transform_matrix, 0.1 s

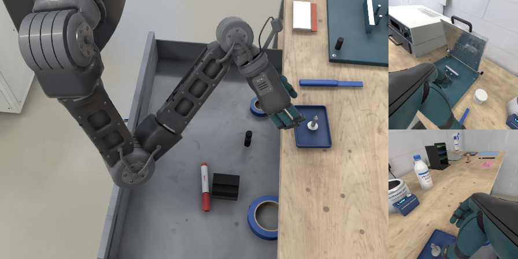R 491 -149 1020, 59 22 -78, 25 -96 -9, 46, tips 15 16 125, 21 77 125, 4 77 125, -12 78 122. L 516 56 1225, 42 -49 -76, -56 -80 21, 96, tips 15 12 123, 21 -106 124, 4 -106 125, -13 -107 122. Camera 346 -760 1881, -7 52 -85, 99 12 -1
right matrix: 0.768 0.251 0.588 0.491 0.145 -0.964 0.223 -0.149 0.623 -0.086 -0.777 1.020; gripper: 0.046; thumb: 0.015 0.016 0.125; index: 0.021 0.077 0.125; middle: 0.004 0.077 0.125; ring: -0.012 0.078 0.122
left matrix: 0.716 -0.558 0.419 0.516 -0.336 -0.802 -0.494 0.056 0.611 0.213 -0.762 1.225; gripper: 0.096; thumb: 0.015 0.012 0.123; index: 0.021 -0.106 0.124; middle: 0.004 -0.106 0.125; ring: -0.013 -0.107 0.122

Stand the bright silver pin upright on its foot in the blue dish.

right matrix: 0.769 0.250 0.588 0.481 0.144 -0.965 0.221 -0.153 0.622 -0.085 -0.778 1.037; thumb: 0.015 0.015 0.125; index: 0.021 0.078 0.125; middle: 0.004 0.078 0.125; ring: -0.012 0.079 0.122
left matrix: 0.717 -0.558 0.419 0.515 -0.336 -0.802 -0.493 0.057 0.611 0.212 -0.763 1.226
